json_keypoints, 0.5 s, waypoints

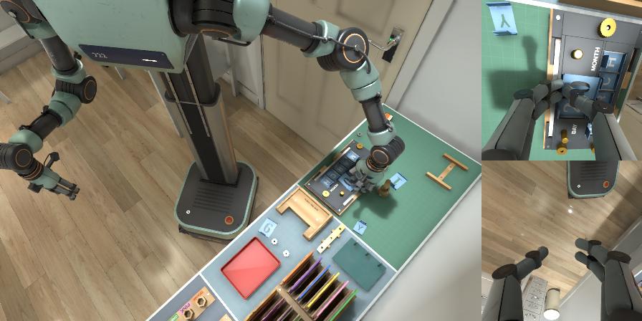R 381 -280 203, 0 0 -100, 0 100 0, 41, tips 0 -30 145, 12 28 147, -12 28 147. L 104 654 52, 4 -13 -99, -52 -85 9, 0, tips 0 9 146, 12 -6 147, -12 -7 147. Base. Camera 621 456 1069, -46 -20 -87, -23 97 -10
{"right": {"points": [381.1, -279.5, 322.5, 380.8, -310.1, 202.6, 380.8, -249.4, 202.5], "thumb": [0.0, -29.5, 145.5], "index": [11.5, 28.3, 146.6], "middle": [-11.5, 28.3, 146.6]}, "left": {"points": [99.8, 669.1, 170.5, 99.0, 645.3, 52.5, 109.4, 662.2, 50.7], "thumb": [0.0, 8.9, 145.6], "index": [11.5, -6.0, 147.1], "middle": [-11.5, -6.6, 146.9]}, "base": [0.0, 0.0, 0.000]}

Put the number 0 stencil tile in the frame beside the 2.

{"right": {"points": [380.9, -278.9, 322.6, 380.8, -310.0, 202.7, 380.8, -248.5, 202.5], "index": [11.5, 28.5, 146.9], "middle": [-11.5, 28.5, 146.9]}, "left": {"points": [100.2, 663.6, 168.7, 98.7, 649.3, 49.1, 109.1, 666.4, 48.6], "thumb": [0.0, 4.1, 143.7], "index": [11.5, -3.4, 145.6], "middle": [-11.5, -2.7, 145.5]}, "base": [-0.2, 0.7, 0.000]}
